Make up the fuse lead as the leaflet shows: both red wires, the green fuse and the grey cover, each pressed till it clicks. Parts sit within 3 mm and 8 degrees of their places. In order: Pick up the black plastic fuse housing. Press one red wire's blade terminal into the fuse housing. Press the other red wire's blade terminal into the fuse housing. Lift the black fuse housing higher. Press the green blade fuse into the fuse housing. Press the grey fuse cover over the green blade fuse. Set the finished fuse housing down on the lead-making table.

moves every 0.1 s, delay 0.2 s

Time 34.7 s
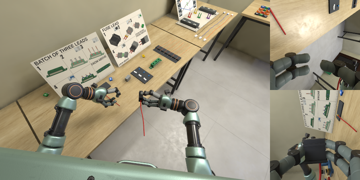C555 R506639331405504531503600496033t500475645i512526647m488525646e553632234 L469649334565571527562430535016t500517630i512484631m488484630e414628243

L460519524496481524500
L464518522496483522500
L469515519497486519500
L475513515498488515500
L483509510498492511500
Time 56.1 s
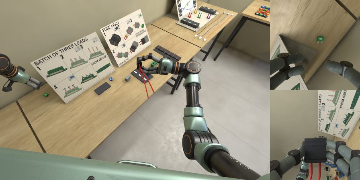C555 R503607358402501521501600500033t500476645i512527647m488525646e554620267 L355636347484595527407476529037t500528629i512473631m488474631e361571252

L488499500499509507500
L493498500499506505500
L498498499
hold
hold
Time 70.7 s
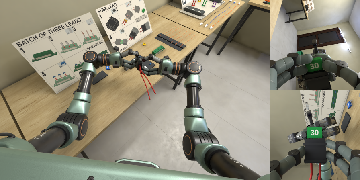C556 R503607356402501520501600499033t500476645i512527647m488524646e553620266 L501607366600501506503403476020t500521630i512488629m488480632e436618283

L501500499t500496498i500501500m500507498
L501500501t500499499m500502499
Lt500501500i500499500m500499500
Rt500526489i500476492m500481493 Lt500502500i500497500m500497500
Rt500520492i500481494m500485495 Lt500503500i500496500m500496500
Lt500505500i500494500m500495500
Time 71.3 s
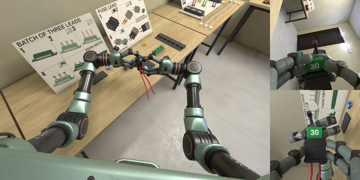C556 R503607357402501520501600499033t500476645i512527647m488524646e553620266 L501607366600501506503403476021t500522630i512488629m488480632e436618284

L499499499t500510501i500487501m500493500
L497499500t500506500m500495499
L490499502500500501500t500502500
L483499505501500502500t500499499
L478502509503500508500
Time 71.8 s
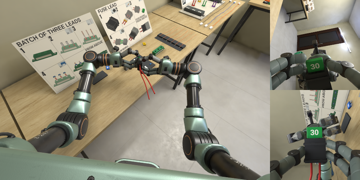C556 R503607357402501520501600499033t500476645i512527647m488525646e553620266 L501607366600501506503403476039t500530630i512476630m488473632e436618284

L477506514506501516500
L479509517508501524500
L483511519510501530500
L488513519510501532500
L490513520511502534500
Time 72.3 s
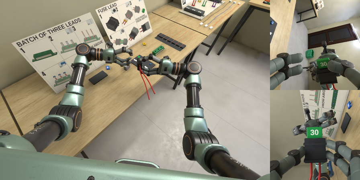C556 R503607357402501520501600499033t500476645i512527647m488525646e554620266 L491610372598521506522408469040t500529629i512473630m488472631e430612290

L491514519511502534500
L491513518511501533500
L493514517510501532500
L493514517510501532500
L494513516510501530500
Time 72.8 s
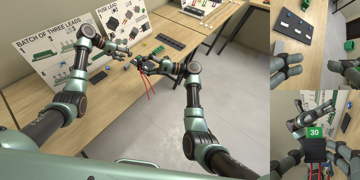C556 R503607357402501520501600499033t500476645i512527647m488525646e553620266 L484619383572569512565440453040t500529629i512473630m488472631e437603299

L495513514510501528500
L496510511508500524500
L496508509506500519500
L497505506505500513500
L499503503503500508500
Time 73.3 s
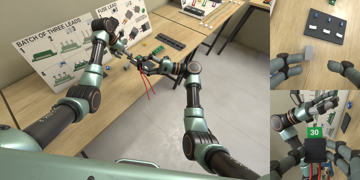C556 R503607357402501520501600499033t500476645i512527647m488525646e553620266 L480627391531592524583487446040t500529629i512473630m488472631e451598302

L499501501
hold
hold
hold
L501504499
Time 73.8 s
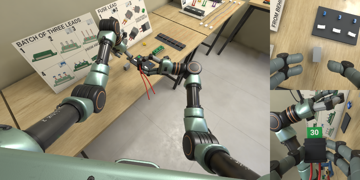C556 R503607357402501520501600499033t500476645i512527647m488525646e553620266 L479628393519594528584500446040t500529629i512473630m488472631e455597302

L502510499500501500500
L503520499
L504527500501501500500
L504532500501501500500
L504530500
L503525501500501500500
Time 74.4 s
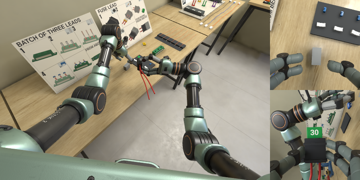C556 R503607357402501520501600499033t500476645i512527647m488525646e553620266 L480636394519594528583500445040t500529629i512473630m488472631e455599301

L503519501
L501512501
L501506500
L500502499
hold
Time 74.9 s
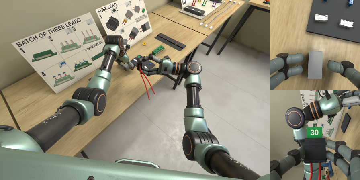C556 R503607357402501520501600499033t500476645i512527647m488525646e553620266 L482649395519594528582500443040t500529629i512473630m488472631e455600300

hold
Lt500490500i500508501m500509500
Lt500487500i500511501m500512500
Li500512500m500512500
Lt500493500i500505500m500505500
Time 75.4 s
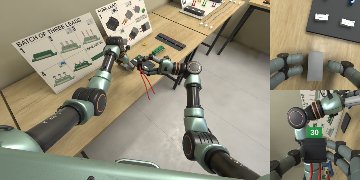C556 R503607357402501520501600499033t500476645i512527647m488525646e553620266 L482649395519594528582500443037t500527629i512474630m488473631e455600300

Lt500504500i500501499m500501499
Lt500500497i500505497m500505497
Lt500493493i500511494m500511494
Lt500487491i500513493m500513493
Li500511495m500511495
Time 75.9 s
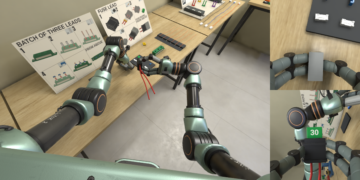C556 R503607357402501520501600499033t500476645i512527647m488525646e553620266 L482649395519594528582500443020t500520629i512483630m488483630e455600300

Lt500485493i500514495m500513495
hold
Lt500484492i500514494m500514494
Li500514493
R500499500501499499500 L500497499t500486492i500513493
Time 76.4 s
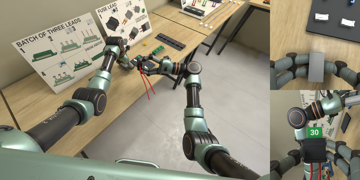C556 R503607357402501520501600499033t500476645i512527647m488525646e553620266 L482649395519594528582500443016t500519628i512486630m488485630e455600300

R499499501503498498500 L499494498m500513493
R498498504507496496500 L498487497500500499500t500487493i500512494m500512494
R497498507512494493500 L497480496499499498500
R496498511517491489500 L496472495497497494500
R495498514522488485500 L494466494494495489500
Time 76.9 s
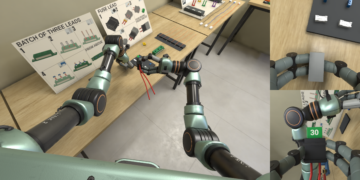C556 R503607358401504517505600506033t500476645i512527647m488525646e553619269 L481646394520594528583499444016t500519628i512486631m488486630e455600300

R494497517526485483500t500523491i500479494m500483494 L492462493491492483500m500511494
R493497517527484482500t500526489i500477492m500480493 L490461493489489478500
R493497517528484481500t500528487i500475491m500478492 L489459492487487474500t500488493i500511494
R493497517529484481500 L489459491486487473500
R493497517529484481500 L490459491485487472500
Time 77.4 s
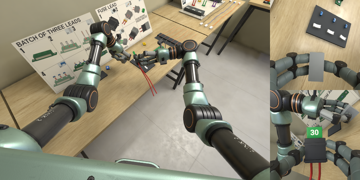C556 R500607366404527499523584549033t500476645i512527647m488524646e553604285 L478629391541589520585470457016t500519628i512486631m488486630e447598302

R492497517529484481500t500528488 L491460491485486471500
R493498516527485482500 L492463491485487472500
R493497515527485483500 L494467491486488474500
R495498512523487485500 L500474491489490478500
R496498510519490488500 L507483491491492483500
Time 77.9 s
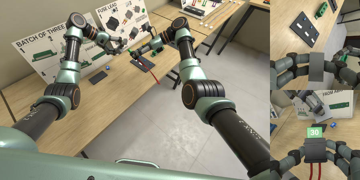C556 R497608375419558495524540589033t500476645i512527647m488524646e549584298 L475608387576564514565425490016t500519628i512486631m488486630e431598303

R497498507514493491500t500525490i500477493m500480493 L511491493494494488500
R499498504510495494500t500520493i500481495m500485495 L512498495
R500499501505497496500 L509501496
Rt500520493
L501500499
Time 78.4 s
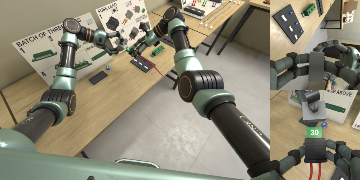C556 R495608380431572502513511598033t500476645i512527647m488525646e544577300 L479603384586548517547412505016t500519628i512486631m488486630e427602299

hold
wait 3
R500498497 L501499498
hold
hold
L501498499
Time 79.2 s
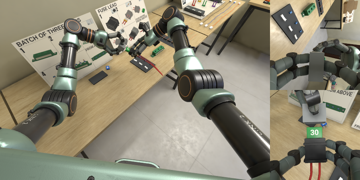C556 R495608380431573502513510599033t500475645i512527647m488524646e544576300 L479603384586548517547412505016t500519628i512486631m488486630e427603299

hold
L501499499
L502500498499500499500
L503500497499500498500
L505501497
L507502497
L508503497
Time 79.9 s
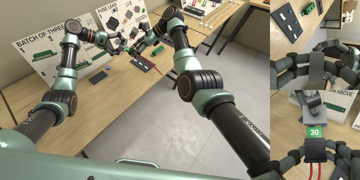C556 R495608380431573502513510599033t500475645i512527647m488524646e543576300 L480603384587547516546412506016t500519628i512486631m488486630e427603299

L508503496
L508502496
L507502497
L505501498
hold
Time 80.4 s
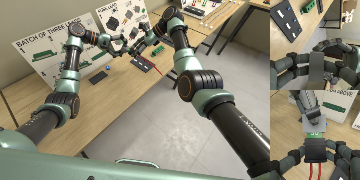C556 R495608380431573502513510599033t500475645i512527647m488524646e543576300 L483605383587546516546411506016t500519628i512486631m488486630e430604298

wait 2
L501499499
L503499499500500502500
L505500498
L506500497
L506502497500500501500
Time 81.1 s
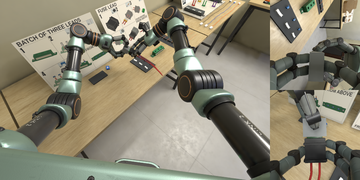C556 R495608380431573502513510599033t500475645i512527647m488524646e544576300 L485606383587547516547412506016t500519628i512486631m488486630e431605298

L505502498t500488495i500512494
L505502498
L505501498
R500498498501500501500t500523491i500479493m500483494 L506501497
Rt500526489i500477492m500480493 L506501497
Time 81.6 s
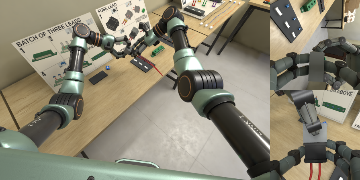C556 R495608380431573502513511599033t500475645i512527647m488524646e544576300 L487607382586548516548413506016t500519629i512486631m488486630e433605297

Rt500529487i500475491m500478492 L506502497
L506502497t500487494i500512493m500512494
L506502497
L507502497
R496496498 L507503497t500486493i500513493m500513493
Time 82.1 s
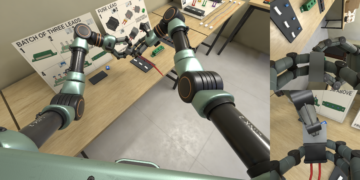C556 R496608380431573502513510599033t500476645i512527647m488524646e544577300 L488607382586548517548413506016t500519628i512486630m488486630e434606297

L508503496
L508503496i500514493
L509503496t500485493
L509503497m500514493
L509504496i500514493
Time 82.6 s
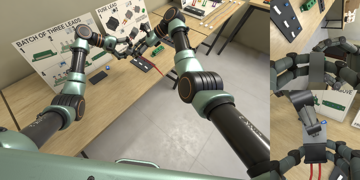C556 R496609380432573502514510599033t500476645i512527647m488524646e544578300 L489608382586549517548413506016t500519628i512486630m488486630e434606297

L509503496
Lt500485492i500515493
R500498498500500500500 L500498499500500500500
hold
hold
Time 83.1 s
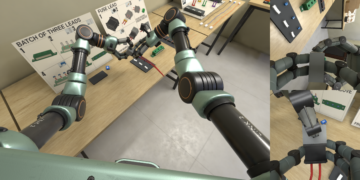C556 R497609380432573502514510599033t500476645i512526647m488524646e544578300 L490608382586549517548413506016t500519628i512486630m488486630e435606297

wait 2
L501499498
Lt500491495i500509496m500508496
L500498498t500499500i500501500m500501500
Lt500501500i500499500m500499500
L500498499t500503500i500497500m500497500
Lt500504500i500497500m500497500
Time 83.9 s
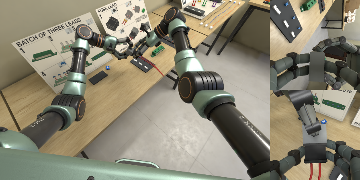C556 R497609380432573501514511598033t500476645i512526647m488524646e544577300 L489608382586549517548413506018t500520629i512485631m488485631e434606297

Lt500507501i500491500m500491500
Rt500524490i500479493m500483494 L498498498t500509501i500488500m500489500
Rt500520493i500481495m500486496 L495496498t500505501
L488493497501501500500i500495500
L479489496502501502500
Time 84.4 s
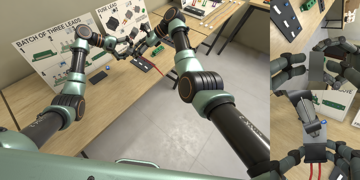C556 R496609380432573502514511598033t500476645i512527647m488524646e544577300 L489608382586548517548413506036t500529630i512475631m488476631e434606297

L472490493505502506500
L468496488510505513500
L468505484516507520500
L469511482520509526500
L471515481521510528500
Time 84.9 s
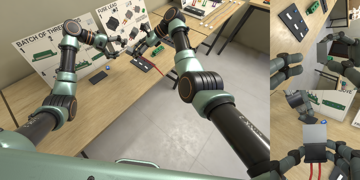C556 R497609380432573502514511598033t500475645i512527647m488525646e544577300 L476605378580557518559419495040t500530630i512472631m488472631e427606296

L473516481522510528500
L475517481522509528500
L478517482520509526500
L481515484517508524500
L484513487514506520500
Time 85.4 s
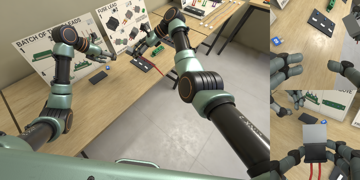C556 R497609380432573501514511598033t500475645i512527647m488525646e544577300 L461614370550580535584465460040t500529630i512472631m488472631e422613287

L488509489511505515500
L492506492508503509500
L496503495505502505500
hold
L501500499500500501500
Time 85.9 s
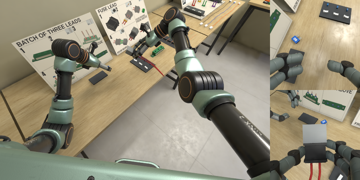C556 R497609380432573502514511598033t500475645i512527647m488525646e544577300 L453620365531582548585498448040t500529630i512472631m488472631e423621276

hold
hold
R502499498 L500498499
R504499498 B499500502
R506499499500501500500 B499500504
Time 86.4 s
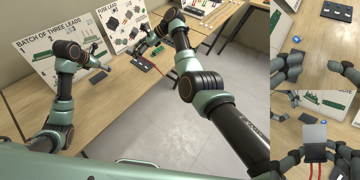C556 R497609380432573502514511598033t500475645i512527647m488525646e544577300 L453620365530582548585500448040t500529630i512472631m488472631e423621275

R509498500500502500500 B498500507
R512498500500502500500 B498500509
R515499501500502500500 B496500512
R517499501501503500500 B496500514
R520499501501503500500 B495500516
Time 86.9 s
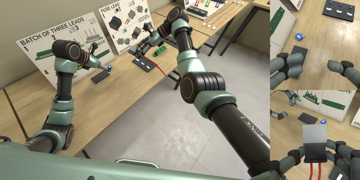C556 R501609381432573503516511598033t500475645i512527647m488525646e546578300 L453620365530582548585499448040t500529630i512472631m488472631e423621276

R522498501500503500500 B495500518
R524499502500504500500 B495500520
R526499501500505500500 B494500521
R528499501500505500500 B494500522
R529498501500505500500 B493500524
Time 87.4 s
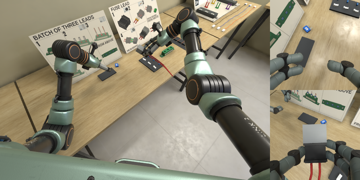C556 R512609383432573508522510597033t500475645i512527647m488525646e552581299 L453620365530582548585499448040t500529630i512472631m488472631e424621276

R529498500500504500500 B493500525
R530500500500505500500 B493500525
R531499499500505500500 B493500525
R531499499500505500500 B493500525
R531498499500505500500 B493500525
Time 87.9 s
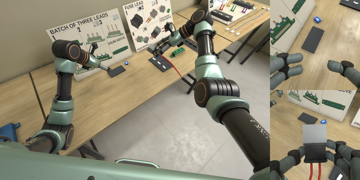C556 R526609384433573514531510595033t500475645i512527647m488525646e560584298 L453620365530582548585499448040t500529630i512472631m488472631e424621276

R529498498500505500500 B493500524
R528499497500504500500 B493500523
R527499497500504500500 B494500522
R525499497500504500500 B495500521
R523499497500504500500 B495500520
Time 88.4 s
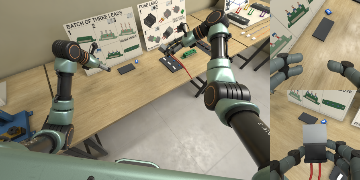C556 R542609384435573519538510592033t500475645i512527647m488525646e568586296 L453620365530582548585499448040t500529630i512472631m488472631e424621276

R522499497500504500500 B495500518
R518498496500503500500 B495500515
R517499496500503500500 B496500514
R514499497 B496500512
R511499498500502500500 B497500510
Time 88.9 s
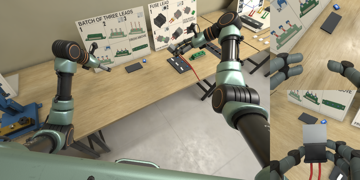C556 R553609383436573523544511589033t500475645i512527647m488525646e574588294 L453620365530582548585499448040t500529630i512472631m488472631e423621276

R508499498 B498500507
R505499498 B499500505
hold
hold
R500498498
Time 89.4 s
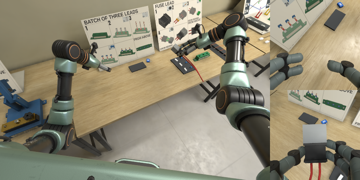C556 R557609382436573524546511588033t500475645i512527647m488525646e577588293 L453620365530582548585499448040t500529630i512472631m488472631e423621276

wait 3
R499501498499502499500
R498504498498506498500
R495509498496511496500
R493514498495517494500
R489521498492523491500
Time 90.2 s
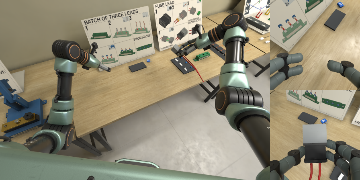C556 R557610382438574526549511586033t500475645i512527647m488525646e576589293 L453620365530582548585499448040t500529630i512472631m488472631e423621275

R487527498490529489500
R486530498489532488500t500523491i500478493m500483495
R487531499489533488500t500526489i500476492m500481494
R487531500490531488500t500528487i500474490m500479492
R488532501490529489500
